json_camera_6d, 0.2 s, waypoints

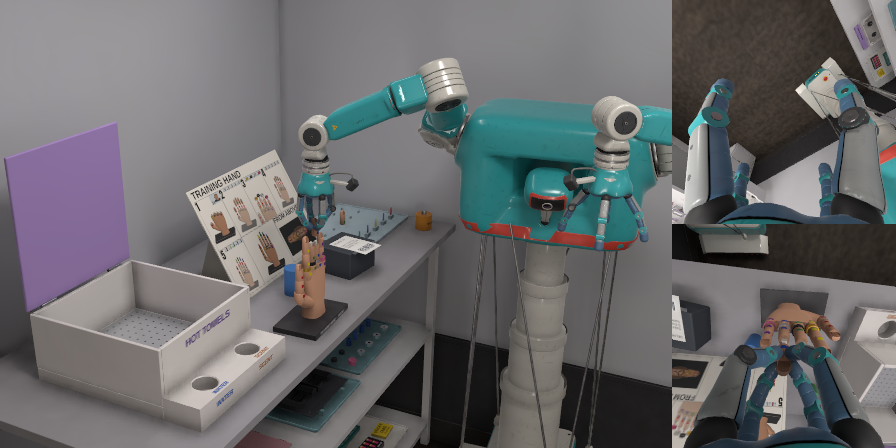R -47 0 1916, -2 93 37, -91 14 -39, 10, tips 0 -11 122, 11 0 123, 0 12 123, -13 0 123. L 493 13 1561, 0 93 36, -93 -13 33, 126, tips 0 73 123, 73 0 123, 0 -73 123, -73 0 123. Base. Camera 921, 0 -93 -36
{"right": {"position": [-0.047, 0.000, 1.916], "rotation": [0.412, 0.340, -0.845, -0.911, 0.136, -0.389], "gripper": 0.010, "thumb": [0.000, -0.011, 0.122], "index": [0.011, 0.000, 0.123], "middle": [0.000, 0.012, 0.123], "ring": [-0.013, 0.000, 0.123]}, "left": {"position": [0.493, 0.013, 1.561], "rotation": [-0.358, 0.337, -0.871, -0.934, -0.130, 0.333], "gripper": 0.126, "thumb": [0.000, 0.073, 0.123], "index": [0.073, 0.000, 0.123], "middle": [0.000, -0.073, 0.123], "ring": [-0.073, 0.000, 0.123]}, "base": [0.000, 0.000, 0.000]}

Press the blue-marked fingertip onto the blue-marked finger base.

{"right": {"position": [-0.047, 0.008, 1.920], "rotation": [0.448, 0.338, -0.828, -0.894, 0.142, -0.425], "gripper": 0.000, "thumb": [-0.001, 0.003, 0.114], "index": [-0.012, 0.000, 0.108], "middle": [-0.002, -0.011, 0.108], "ring": [0.010, 0.000, 0.107]}, "left": {"position": [0.494, 0.012, 1.561], "rotation": [-0.358, 0.336, -0.871, -0.934, -0.130, 0.333], "gripper": 0.126, "thumb": [0.000, 0.073, 0.123], "index": [0.073, 0.000, 0.123], "middle": [0.000, -0.073, 0.123], "ring": [-0.073, 0.000, 0.123]}, "base": [0.000, 0.000, 0.000]}
